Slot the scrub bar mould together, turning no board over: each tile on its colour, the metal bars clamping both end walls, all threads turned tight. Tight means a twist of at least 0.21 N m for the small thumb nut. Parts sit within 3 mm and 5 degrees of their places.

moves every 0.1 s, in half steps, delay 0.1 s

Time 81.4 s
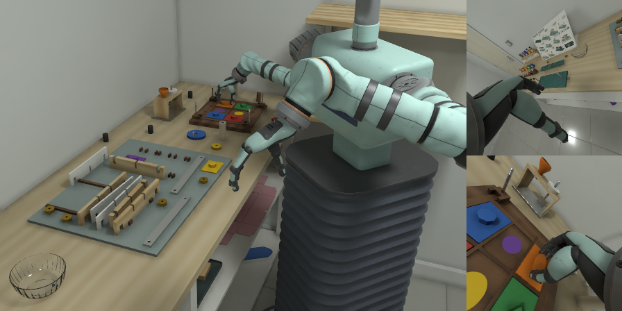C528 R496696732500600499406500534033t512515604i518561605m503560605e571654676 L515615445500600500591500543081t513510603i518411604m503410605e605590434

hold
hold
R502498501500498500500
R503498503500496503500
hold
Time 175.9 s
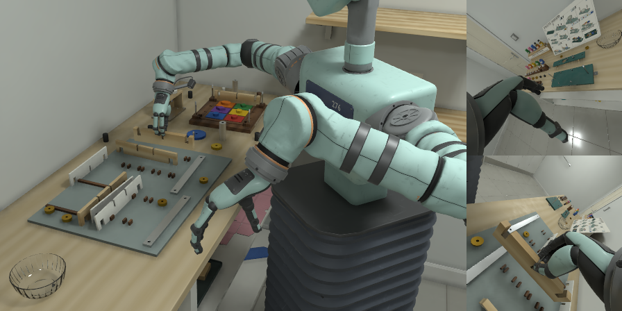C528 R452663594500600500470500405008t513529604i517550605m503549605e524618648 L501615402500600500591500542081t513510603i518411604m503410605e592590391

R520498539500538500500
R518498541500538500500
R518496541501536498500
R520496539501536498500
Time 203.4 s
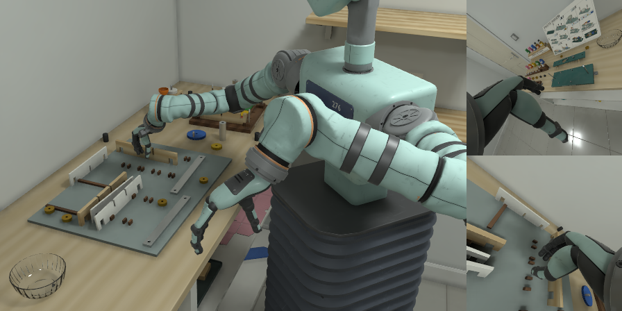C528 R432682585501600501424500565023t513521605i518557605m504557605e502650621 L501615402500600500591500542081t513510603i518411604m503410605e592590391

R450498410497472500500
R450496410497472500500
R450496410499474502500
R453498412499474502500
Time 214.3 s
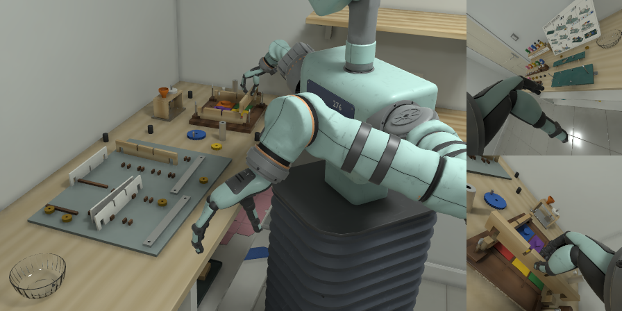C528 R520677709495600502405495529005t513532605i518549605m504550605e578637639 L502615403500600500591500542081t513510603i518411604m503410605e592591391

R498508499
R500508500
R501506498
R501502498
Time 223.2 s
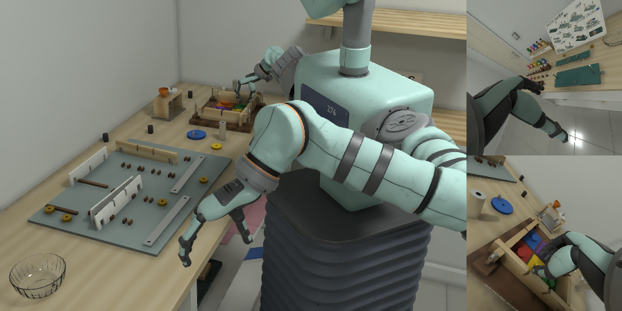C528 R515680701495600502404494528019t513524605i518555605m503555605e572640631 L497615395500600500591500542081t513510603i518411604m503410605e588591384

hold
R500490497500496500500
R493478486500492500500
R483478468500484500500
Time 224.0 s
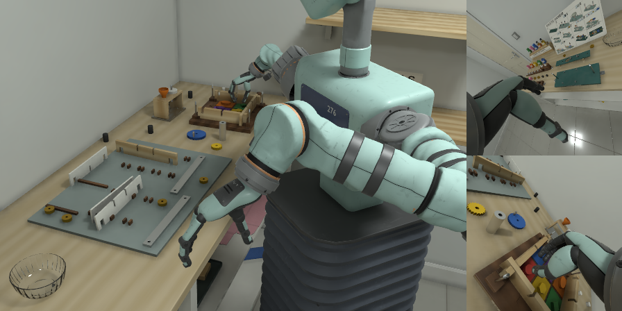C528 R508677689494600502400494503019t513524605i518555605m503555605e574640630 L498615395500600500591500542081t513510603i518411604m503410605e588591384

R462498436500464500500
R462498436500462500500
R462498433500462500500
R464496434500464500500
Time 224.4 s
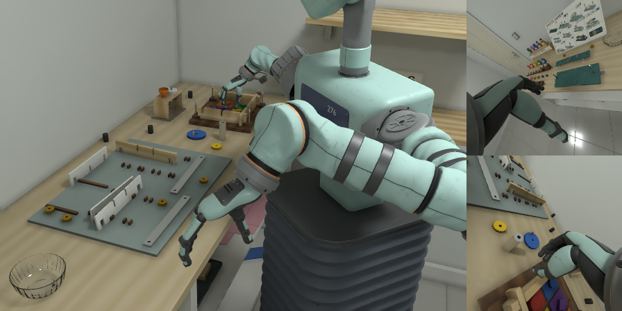C528 R500677674495600501403495475019t513524605i518555605m503555605e573641630 L498615395500600500591500542081t513510603i518411604m503410605e588591384

R462496436500464500500
R462498436500464500500e479510504
R462498436500464500500
R462498436500464500500
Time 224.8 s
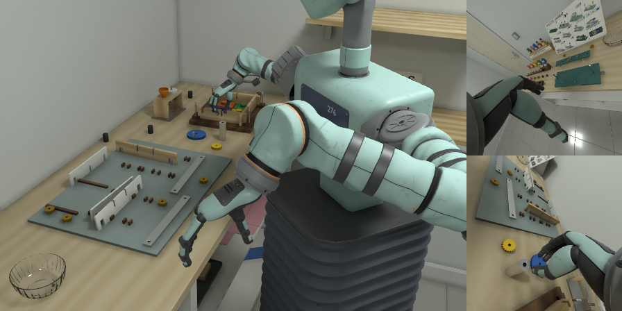C528 R492677662495600501412496453019t513524605i518555605m503555605e570642630 L498615395500600500591500542081t513510603i518411604m503410605e588591384

R462496436500464500500
R465496435500464500500
R465496435498464499500
R464496437498464499500
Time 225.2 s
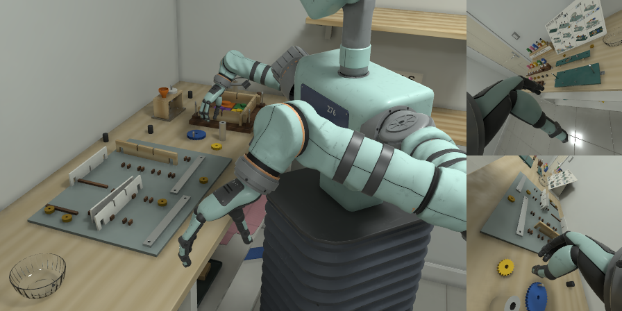C528 R484677647495600500428496430019t513524605i518555605m503555605e565643632 L498615395500600500591500542081t513510603i518411604m503410605e588591384

R464498437500464500500
R464498437500464500500
R464496437500464500500e452502508
R465496435500464500500e449504505
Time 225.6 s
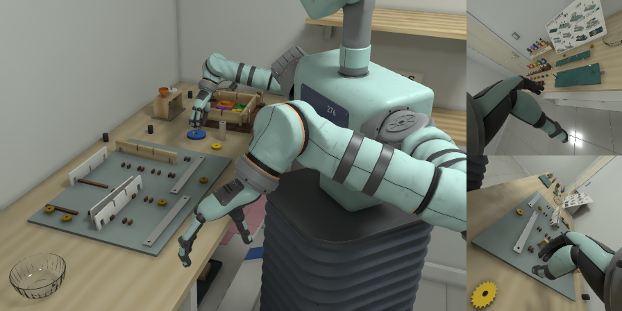C528 R476677633496600499450497413019t513524605i518555605m503555605e556642635 L498615395500600500591500542081t513510603i518411604m503410605e588591384

R465496435500464500500e445502504
R464496437500464500500
R464496437500464500500
R465496435500466500500
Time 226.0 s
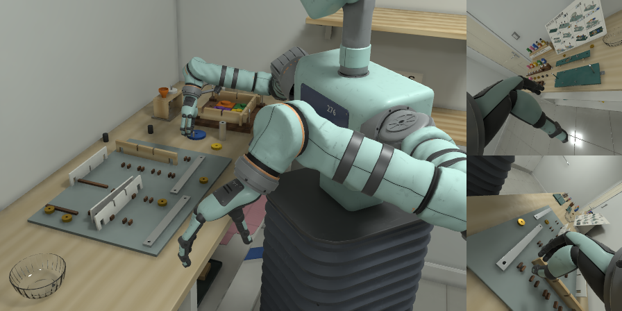C528 R466677617497600499480498402019t513524605i518555605m503555605e541642636 L498615395500600500591500542081t513510603i518411604m503410605e588591384

R465496435500466500500
R464496437500464500500
R464496437500464500500
R465496435502464501500
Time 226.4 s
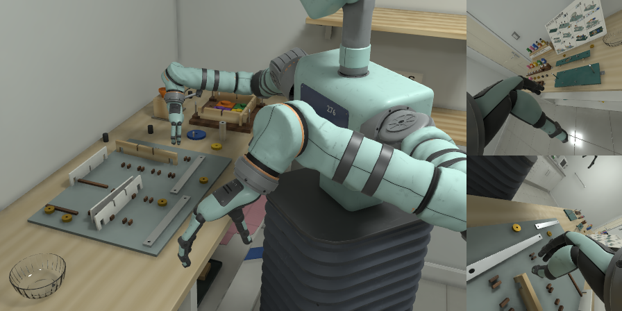C528 R459677604498600498504499400019t513524605i518555605m503555605e529641636 L497615395500600500591500542081t513510603i518411604m503410605e588591384

R467496437500464500500e428504474
R467496437499466502500e427506469
R465496435499466502500
R464496437500464500500
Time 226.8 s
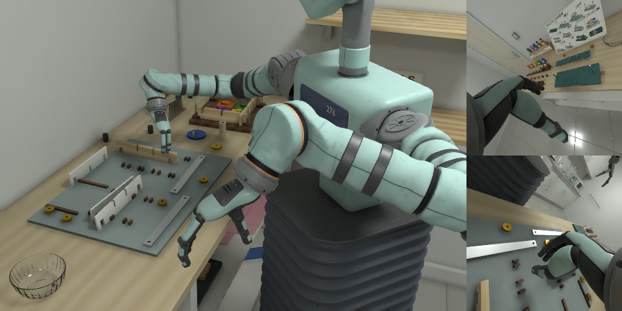C528 R450677588499600499534499406019t513524605i518555605m503555605e509640629 L497615395500600500591500542081t513510603i518411604m503410605e588591384

R465496435500464500500
R465496435502464501500
R465496435502464501500
R467496437500466500500
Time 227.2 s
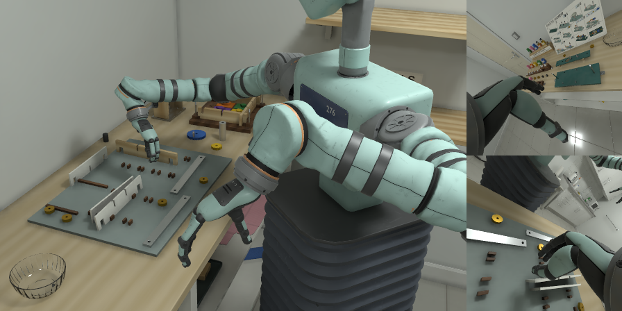C528 R441677574500600499560500420019t513524605i518555605m503555605e492639617 L497615395500600500591500542081t513510603i518411604m503410605e588590384

R467496437500466500500
R465494435500464500500
R465496435500464503500
R465498435500466503500
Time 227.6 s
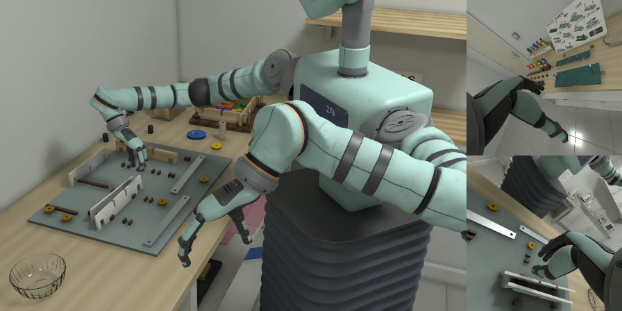C528 R433677559500600499579500439019t513524605i518555605m503555605e478636601 L497615395500600500591500542081t513510603i518411604m503410605e588590384

R467502437500466500500
R467512439500466500500e453474402
R470522445502468501500e463476400
R482530465502480501500
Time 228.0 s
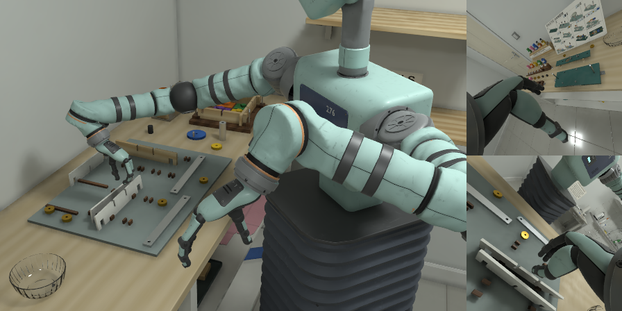C528 R425681546501600500592499461019t513524605i518555605m503555605e468631580 L497615395500600500591500543081t513510603i518411604m503410605e588590384

R493534484500492503500
R500520497
R503504503
R503498503500500500500
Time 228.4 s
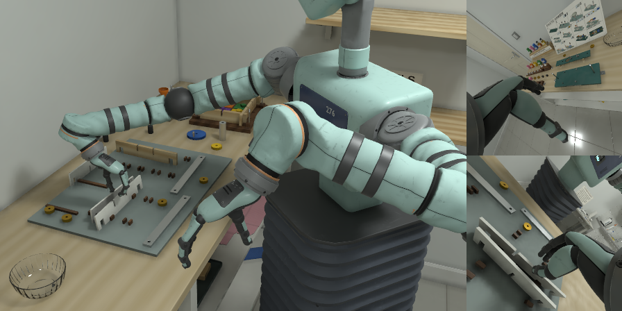C528 R424686544500600500594500465019t513524605i518555605m503555605e468633574 L498615395500600500591500542081t513510603i518411604m503410605e588590384

hold
hold
hold
hold
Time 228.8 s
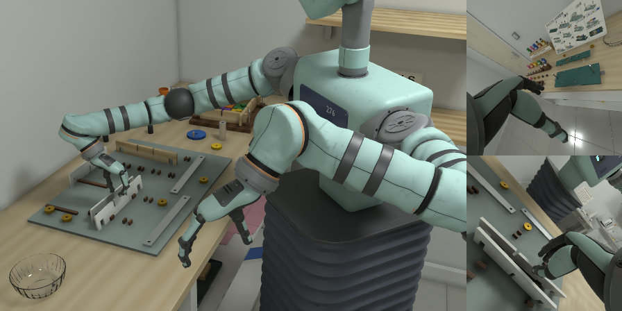C528 R424686543501600500594499465019t513524605i518555605m503555605e467633574 L498615395500600500591500542081t513510603i518411604m503410605e588590384

R503496503
hold
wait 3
R504496501
hold
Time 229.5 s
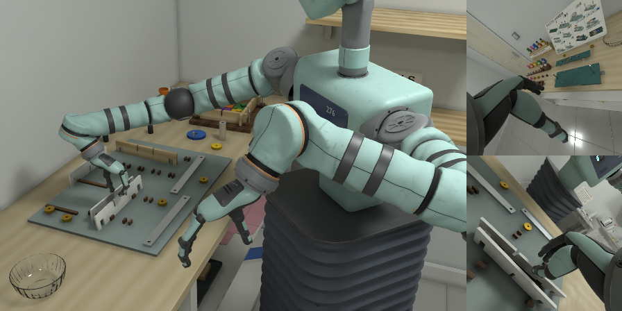C528 R424686544501600500594500465019t513524605i518555605m503555605e467633574 L498615395500600500591500542081t513510603i518411604m503410605e588590384

hold
hold
R507502511t500504499
R509508518499500502500t501508498i500497499m500499499
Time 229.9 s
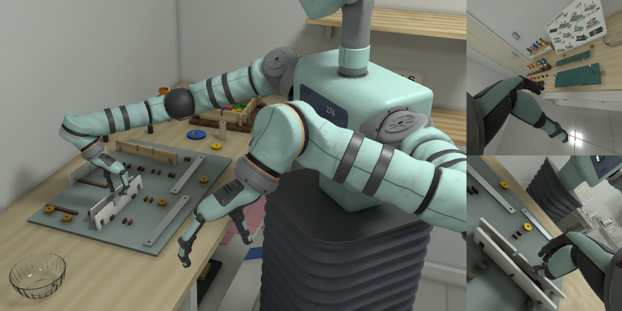C528 R424686544501600500594500465018t513524605i518555605m503555605e468633575 L498615395500600500591500542081t513510603i518411604m503410605e588590384

R507508516t500503499i500500501m501500500
R507508511t500505499i500498500m500499500
R505508507t500507498i500496499m500498500
R503508503t501509497i500493498m500496499
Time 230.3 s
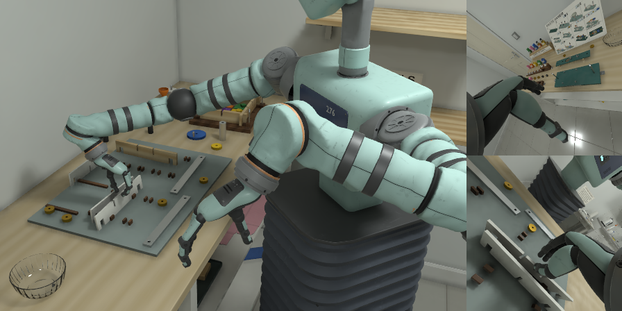C528 R425688547500600500594500465012t513530604i518554605m504554605e469635577 L498615395500600500591500542081t513510603i518411604m503410605e588590384

R503508500t500494501i500501500m500499500
R503508500i500503501
R507510501t499487504m500501501
R507516501t498488504
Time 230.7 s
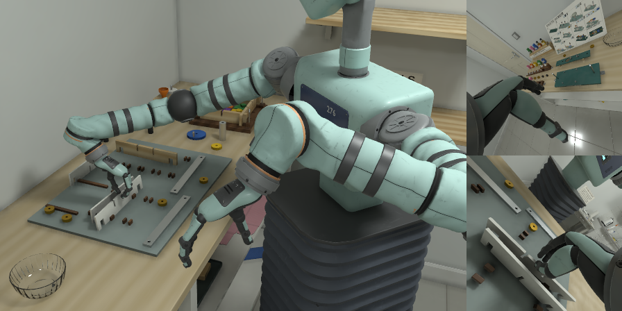C528 R425690547500600500594500465008t514532602i518553605m504553605e469635576 L498615395500600500591500542081t513510603i518411604m503410605e588590384

R507520501t498489503
R507524501t498489503
R503526503t498489503
hold
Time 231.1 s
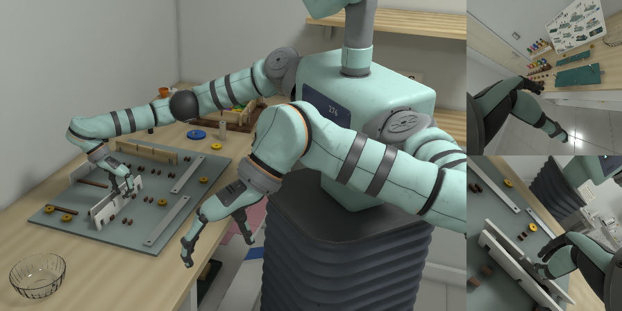C528 R426690546498600500594502465012t514528603i518553605m504553605e469636577 L498615395500600500591500542081t513510603i518411604m503410605e588591384

R503524503500500497500t497489503
hold
Rt497489502
Rt498494502i500498500m500497500
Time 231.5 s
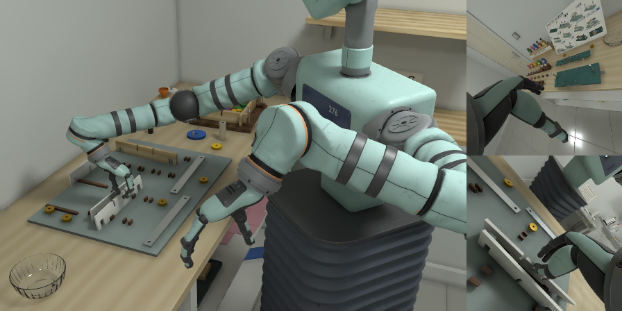C528 R426690546498600500594502465013t514527604i518553605m504553605e469636577 L498615395500600500591500542081t513510603i518411604m503410605e588591384

R499526504t499500501i500496500m500495500
Rt499501501i500496500m500495500
R499524504t499500501i500495500m500495500
R502524504t498497502i500495500m500495500
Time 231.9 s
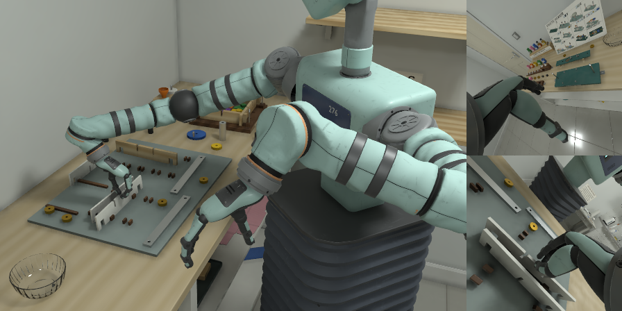C528 R425690546498600500594502465000t514537601i518549605m504548605e469636576 L498615395500600500591500542081t513510603i518411604m503410605e588591384

Rt498492503i500495500m500495500
Rt498490503i500498500m500499499
Rt499495502i500497498m500498498
Rt499500501i499494497m500497498
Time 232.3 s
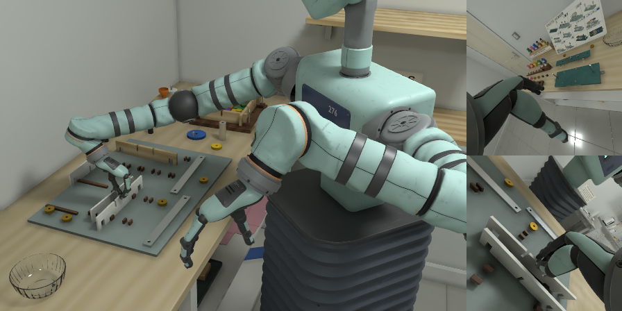C528 R426690546499600500594501465000t514536601i518546605m503546605e469636576 L498615395500600500591500542081t513510603i518411604m503410605e588591384

Rt500503500i499493497m500495498
hold
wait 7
R503516503
R503510503
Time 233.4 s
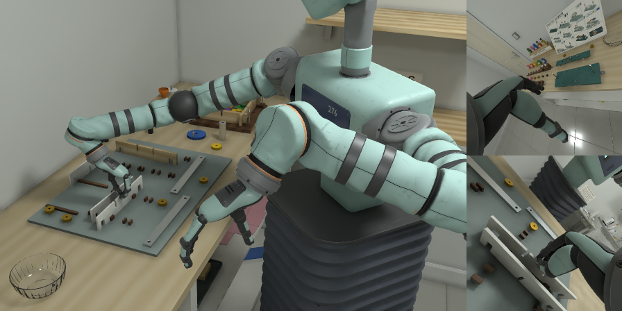C528 R425690546499600500594501465000t514537600i517546605m503546605e469636576 L498615395500600500591500542081t513510603i518411604m503410605e588591384

R503506503
R503500503
R503496503
R503494503
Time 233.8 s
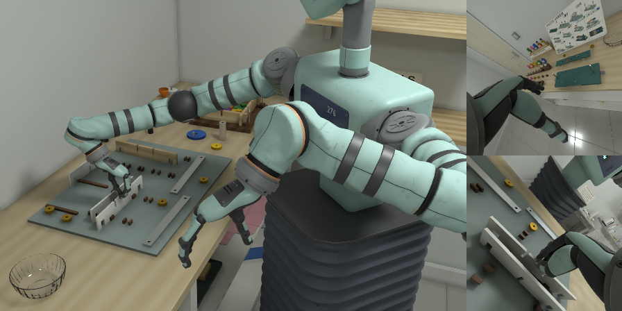C528 R425690546499600500594501465000t514536602i517545605m503545605e469636577 L498615395500600500591500542081t513510603i518411604m503410605e588591384

Rt500506498i500493497
Rt500506499
Rt500506498m500497499
hold
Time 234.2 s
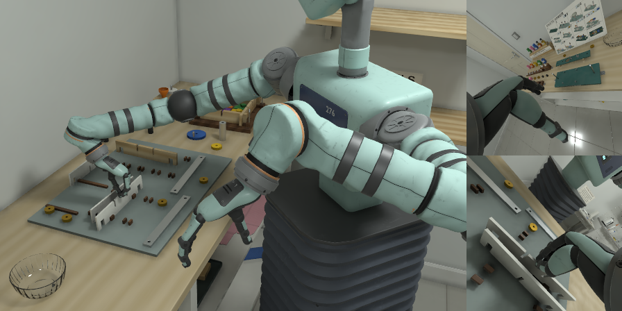C528 R425689547500600500594500465000t514535602i518543604m503543604e469636578 L498615395500600500591500543081t513510603i518411604m503410605e588590384

Ri499494498
R502496501t500501499i499498499m500501500
R502494501t500495501i500505500m500507500
R503494503t500490502i500510501m500511501
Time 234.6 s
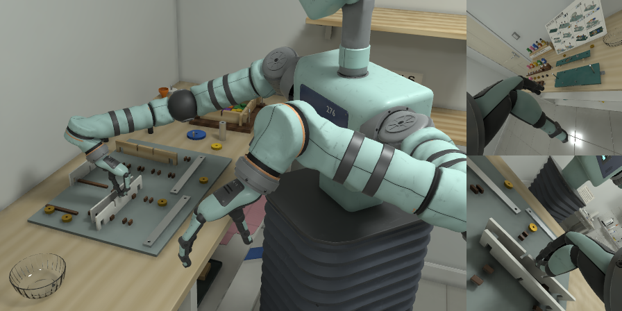C528 R426689547500600500594500465000t513535602i517543604m503543604e469636578 L498615395500600500591500542081t513510603i518411604m503410605e588590384

R504494501
R504494501
hold
hold
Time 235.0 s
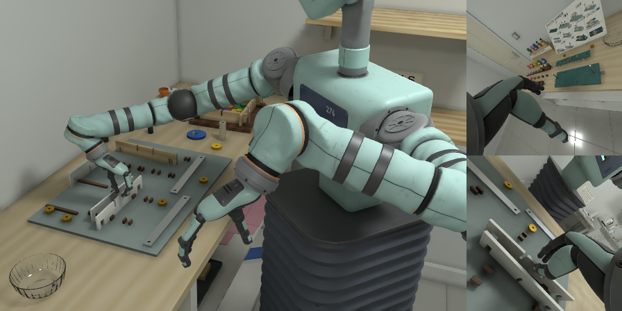C528 R426688547500600500594500465014t513526604i517553605m503553605e469635578 L498615395500600500591500542081t513510603i518411604m503410605e588590384

hold
hold
hold
hold
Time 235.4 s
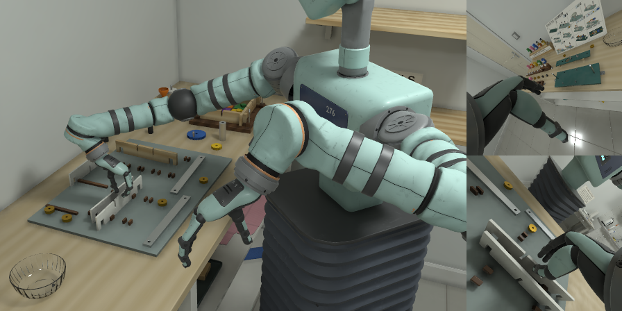C528 R426688547500600500594500465015t513526604i517553605m503554605e469635578 L498615395500600500591500542081t513510603i518411604m503410605e588590384

hold
R503500500
R501504498
R501506498
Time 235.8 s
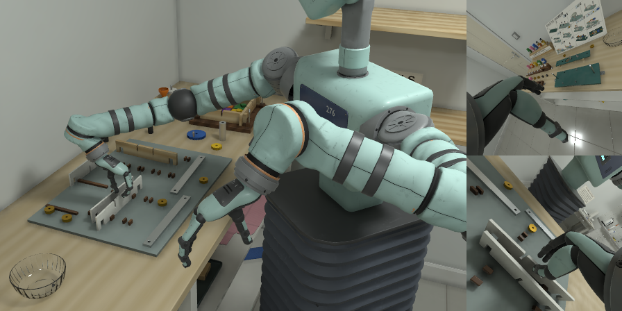C528 R426689547500600500594500465015t513526604i517553605m503554605e469636578 L498615395500600500591500542081t513510603i518411604m503410605e588590384

R503506500
R503506500
R503506503
R503506503
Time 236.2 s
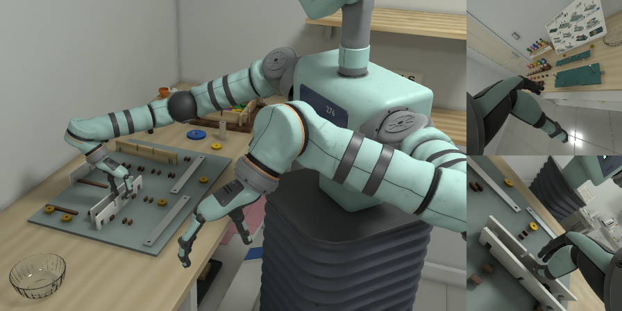C528 R426691546500600500594500465015t513526604i517553605m503554605e469636577 L498615395500600500591500542081t513510603i518411604m503410605e588590384

R502508501
hold
hold
R504498501
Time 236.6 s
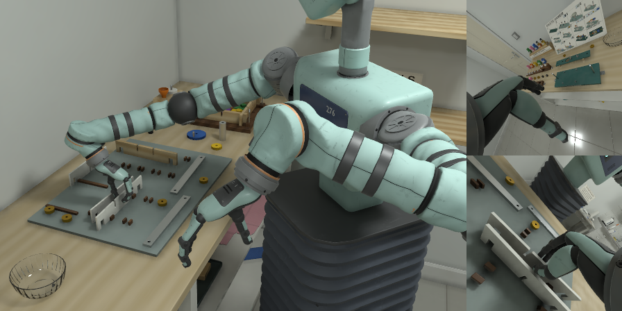C528 R425693546500600500594500465015t513526604i517553605m503554605e469637575 L498615395500600500591500542081t513510603i518411604m503410605e588590384

hold
hold
Ri500499500m500499500
R499496502t499504500i500495500m500495500
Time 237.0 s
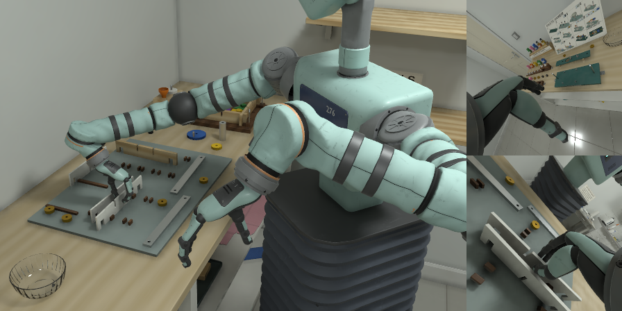C528 R426693546500600500594500465015t513526604i517553605m503553605e470637576 L498615395500600500591500542081t513510603i518411604m503410605e588590384

hold
Ri500494500m500495500
Rt500504500i500494500m500495500
Rt500504500i500494500m500495500
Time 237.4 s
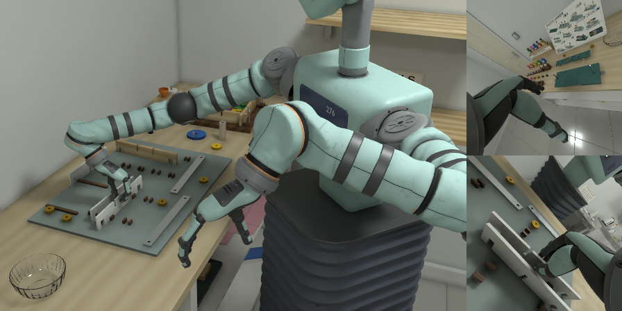C528 R425693546500600500594500465005t512530604i517547606m503547605e469637575 L498615395500600500591500542081t513510603i518411604m503410605e588590384

Ri500495500m500495500
Rt500502499m501499499
Rt501507497i500494497m501498498
R500498503t502513495i499493496m501497498
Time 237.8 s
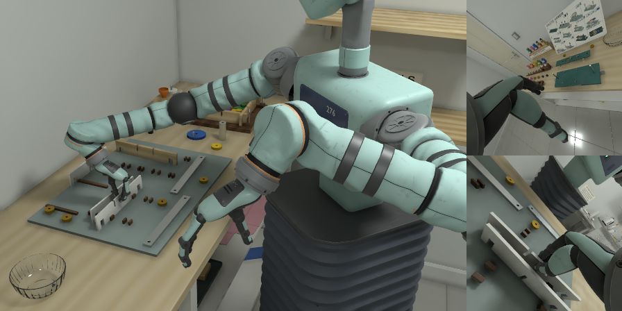C528 R425693546500600500594500465002t512530605i518544606m503545605e469637575 L498615395500600500591500542081t513510603i518411604m503410605e588590384

Rt502514495i499493496
Ri499494497m500498499
Ri500494497
Ri500494497
Ri500494497
hold
R502494501
R502484501
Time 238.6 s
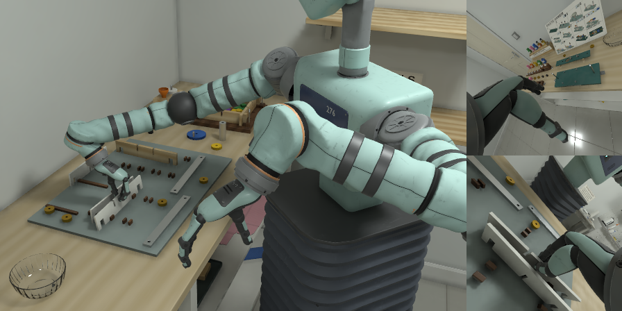C528 R425693546500600500594500465001t513530604i517543606m504544605e469636575 L498615395500600500591500542081t513510603i518411604m503410605e588590384

R503468503
R504450501
R503438503
R503444503
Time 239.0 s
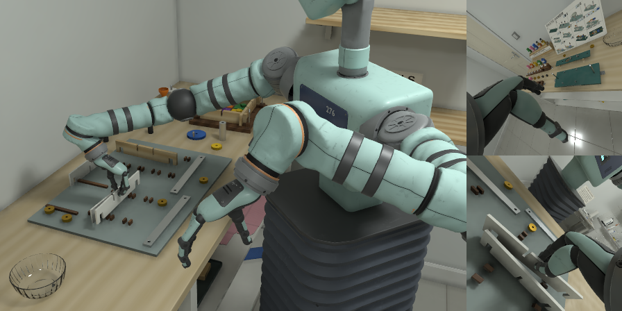C528 R425685546499600500594501465001t512530604i517542605m504545605e468633580 L497615395500600500591500542081t513510603i518411604m503410605e588590384

R503458500
R501476498
R502490501
hold
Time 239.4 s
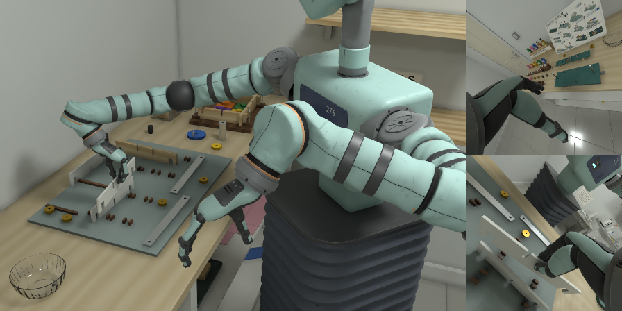C528 R425678546499600500594500465001t512530604i517542605m504545605e468630581 L498615395500600500591500542081t513510603i518411604m503410605e588590384

hold
B499499500
B493493500
B483483499
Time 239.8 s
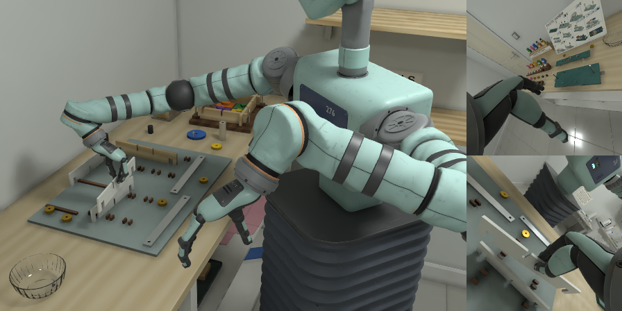C528 R425678547500600500594500465001t512530604i517542605m504545605e468630583 L498615395500600501591500542081t513510603i518411604m503410605e589590386

B474473499
R507496516 B469468499
B471470498
B478478498
